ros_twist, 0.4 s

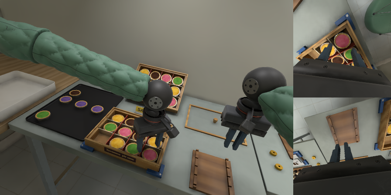R 432 -676 142, 0 0 -100, 36 93 0, 14. L 487 -432 58, 0 0 -100, -38 92 0, 60. Camera 82 -357 513, 84 -10 -53, -4 -99 11

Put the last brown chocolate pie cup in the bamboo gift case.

right_twist: {linear: {x: 0.000, y: 0.001, z: 0.001}, angular: {x: 0.00, y: 0.00, z: 0.00}}
right_gripper: {position: 0.014}
left_twist: {linear: {x: 0.151, y: 0.148, z: 0.033}, angular: {x: 0.00, y: 0.00, z: -0.63}}
left_gripper: {position: 0.064}
